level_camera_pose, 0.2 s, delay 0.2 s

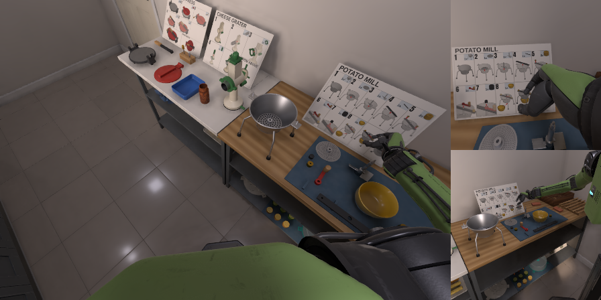R 571 599 418, -12 77 62, 88 -21 42, 15, tips 15 25 124, 16 66 125, 6 44 73, -10 40 65. Base. Camera 1633, 0 85 53, 100 0 0
R643650354488577562588479542015t500500500i500500500m500500500r500500500 B500500500

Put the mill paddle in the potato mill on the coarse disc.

R650656341463567565583493555021t500496501i499506501m500500501r500500501
